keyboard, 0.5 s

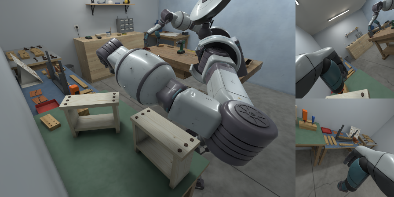R 41 309 1401, 0 100 0, -100 0 7, 70, tips 21 13 153, 30 103 155, 6 103 155. L -191 291 730, -19 88 43, 36 47 -81, 0, tips 29 -55 100, 26 -60 154, 8 -54 93. Base. Camera 646, 0 53 85, 100 0 0

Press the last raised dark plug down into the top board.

L> d1 r56
